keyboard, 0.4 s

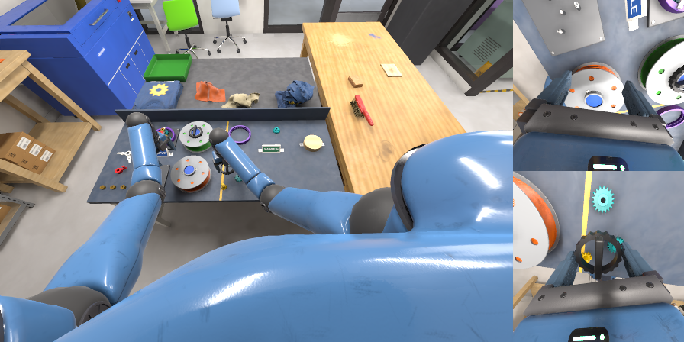R -153 745 437, -1 100 0, 93 1 36, 81. L -452 701 474, -1 100 0, 42 0 91, 94. Base. Camera 852, -1 88 48, 100 1 0

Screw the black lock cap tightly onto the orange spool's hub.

R> x11 B 24 88 0.1
